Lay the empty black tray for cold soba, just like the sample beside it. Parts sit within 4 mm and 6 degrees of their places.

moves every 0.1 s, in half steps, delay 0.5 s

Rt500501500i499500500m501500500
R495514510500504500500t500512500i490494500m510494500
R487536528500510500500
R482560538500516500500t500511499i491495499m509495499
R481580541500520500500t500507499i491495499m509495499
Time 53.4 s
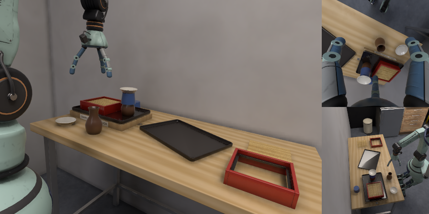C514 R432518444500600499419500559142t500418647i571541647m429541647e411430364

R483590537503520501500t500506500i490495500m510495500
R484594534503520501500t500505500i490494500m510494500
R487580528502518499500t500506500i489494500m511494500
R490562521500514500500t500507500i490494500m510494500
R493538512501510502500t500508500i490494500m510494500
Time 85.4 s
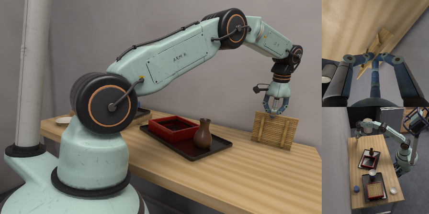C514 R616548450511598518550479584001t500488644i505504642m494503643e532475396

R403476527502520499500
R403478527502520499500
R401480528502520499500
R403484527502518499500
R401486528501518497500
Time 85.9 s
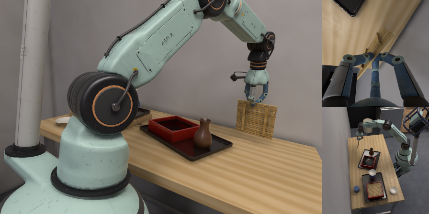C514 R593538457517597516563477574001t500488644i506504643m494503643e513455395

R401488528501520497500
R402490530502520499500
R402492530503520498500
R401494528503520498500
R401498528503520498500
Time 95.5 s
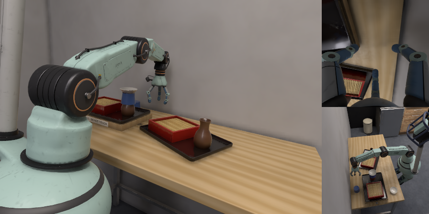C514 R492564540500600500591500541087t500448647i544526646m456526646e462495459

B499532500
B499530500
B499528500
B500525500
B500522500
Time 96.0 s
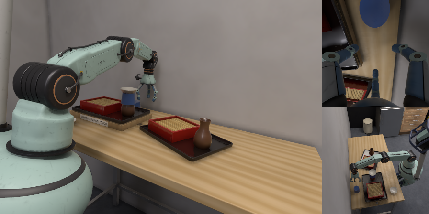C514 R475564552500600500591500541087t500448647i544526646m456526646e445495470

B500518500
B499515500
B499511500
B500507500
hold
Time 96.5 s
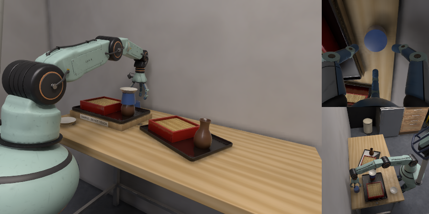C514 R462564560500600500591500541087t500448647i544526646m456526646e433495479

hold
hold
hold
hold
hold
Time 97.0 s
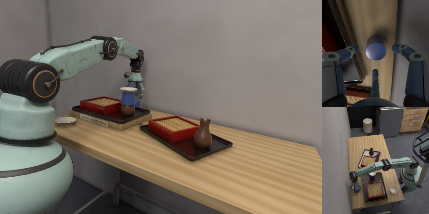C514 R457564564500600500591500541087t500448647i544526646m456526646e429495482

hold
hold
hold
hold
R504520500
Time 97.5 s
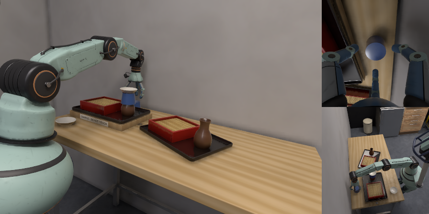C514 R458564564500600500591500541087t500448647i544526646m456526646e429495482

R509542499500498500500t500506500i495497500m505497500
R506552498t500512500i489494500m511494500
R502548499t500512500
R500544500t500504500i497498500m503498500
R500538500t500505499i494496499m506496499
R500524500t500509498i489493497m512493497
Rt500515496i482490495m519489495
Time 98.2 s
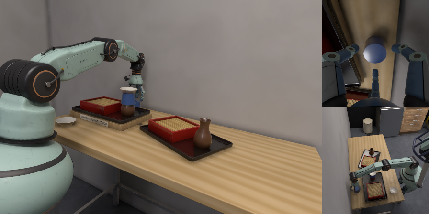C514 R459571563500600500591500542077t500453647i540523646m460523646e430497482

hold
Rt500514497
hold
Rm517489495
hold
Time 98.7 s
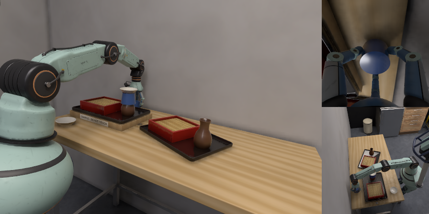C514 R459578563500600500591500542063t500460646i534519646m465521646e430500483

hold
R506472491500498500500
R516442478500496500500
R528420458500494500500
R536418446500492500500
R544420436500492500500
R547428429500490500500
R549438425498490501500
R552444421498492501500
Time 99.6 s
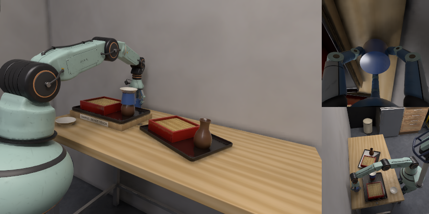C514 R461571560500600500590500544063t500460646i533519646m465520646e431489478

R555448419500492500500
R557452418499490498500
R557456415497490499500
R557462415498492501500
R559466414498492501500
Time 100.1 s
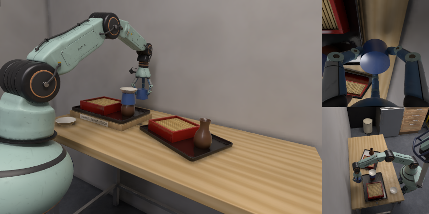C514 R474551541500600500586500551063t500460646i533519646m465520646e435468464

R560468412497492499500
R558474413499492498500
R560476412499490498500
R560478412498490501500
R560482412498492501500
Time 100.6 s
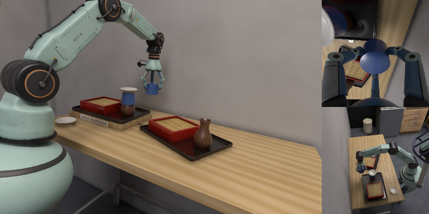C514 R489539519500600501581500558063t500460646i533519646m465520646e438456449

R561488411499492498500
R561492411499490498500
R563494409499490498500
R561498411497492499500
R561504411497492499500
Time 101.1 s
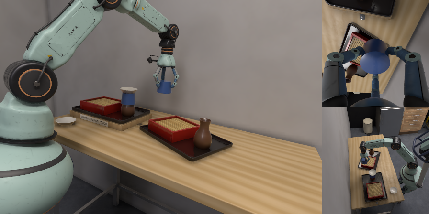C514 R505533494499600501576500565063t500460646i533519646m465520646e442450437

R561510411500490500500
R561518411500490500500
R560524412499492498500
R557536418499492498500
R552544426499492498500
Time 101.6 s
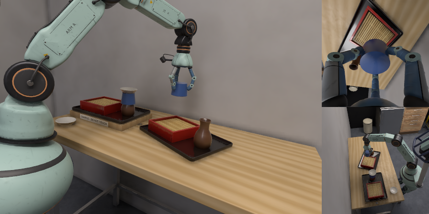C514 R522531469500600500570500571063t500460646i533519646m465520646e448450429

R540548443499494498500
R526542462499494498500
R511524481
hold
hold
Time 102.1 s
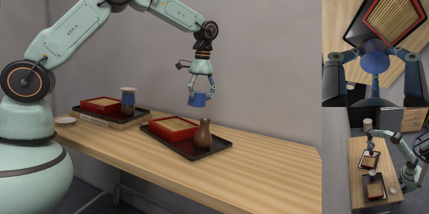C514 R538538446500600501563500577063t500460646i533519646m465520646e458455422

hold
hold
hold
hold
R501514494
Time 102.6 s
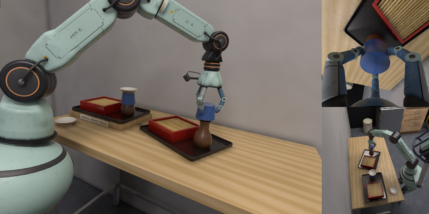C514 R543546438500600500561500579063t500460646i533519646m465520646e461457420

R503532491
R503542493
R501544497
R500542500
R500536500
R500528500
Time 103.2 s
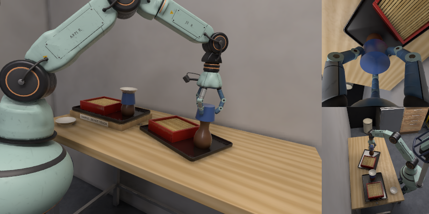C514 R543549438500600500561500579063t500460646i533519646m465520646e462458420

R498518501
R498508501
hold
hold
Rt500510498i488493497m514492497
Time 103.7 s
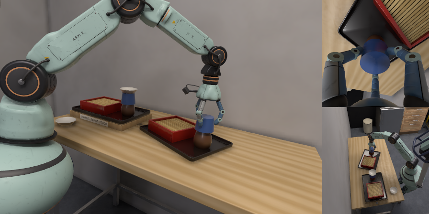C514 R544560437500600500561500579063t500460646i533519646m465520646e465461421

Rt500503499i496498499m505497499
Rt500499500i501501500m499501500
Rt500497500i503502500m497502500
Rt500496500i504502500m496502500
hold
Rm499501500
Rt500499500i502501500
Rt500499500
hold
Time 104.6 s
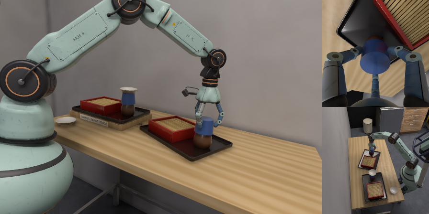C514 R543561437500600500561500579068t500458646i535521646m463522646e465462421

hold
R500468500t500494500i506503500m494503500
R494434502
R471416507t500485500i514508500m487507500
R445416514
R422430519i508505500
R409448521t500497500i503502500
